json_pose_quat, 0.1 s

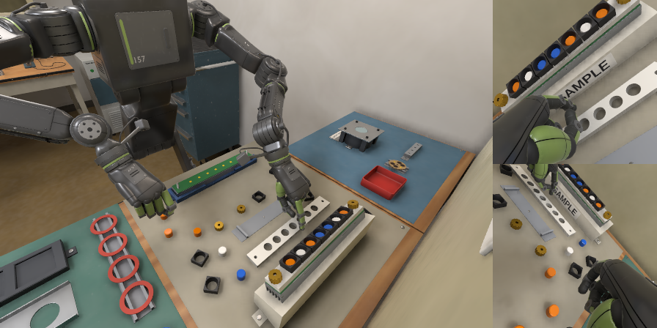R 448 -206 87, 0 0 -100, 94 33 0, 29, tips 16 17 107, 16 77 108, 6 44 74, -10 40 66, -21 39 60. L 623 77 32, 0 0 -100, -100 -1 0, 0, tips 33 -78 95, 29 -109 122, 5 -40 64, -10 -38 59, -22 -37 54. Base. Camera 870 -289 520, -60 52 -61, 65 76 1
{"right": {"position": [0.448, -0.206, 0.087], "rotation": [0.002, -0.577, -0.817, 0.000], "gripper": 0.029, "thumb": [0.016, 0.017, 0.107], "index": [0.016, 0.077, 0.108], "middle": [0.006, 0.044, 0.074], "ring": [-0.010, 0.040, 0.066], "little": [-0.021, 0.039, 0.060]}, "left": {"position": [0.623, 0.077, 0.032], "rotation": [0.002, -0.710, 0.705, 0.000], "gripper": 0.000, "thumb": [0.033, -0.078, 0.095], "index": [0.029, -0.109, 0.122], "middle": [0.005, -0.040, 0.064], "ring": [-0.010, -0.038, 0.059], "little": [-0.022, -0.037, 0.054]}, "base": [0.000, 0.000, 0.000]}

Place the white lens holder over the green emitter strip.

{"right": {"thumb": [0.016, 0.016, 0.107], "ring": [-0.010, 0.040, 0.065]}, "left": {"position": [0.635, 0.070, 0.049], "rotation": [0.001, -0.709, 0.705, 0.000], "thumb": [0.033, -0.079, 0.095], "index": [0.029, -0.110, 0.121], "ring": [-0.010, -0.038, 0.058]}}
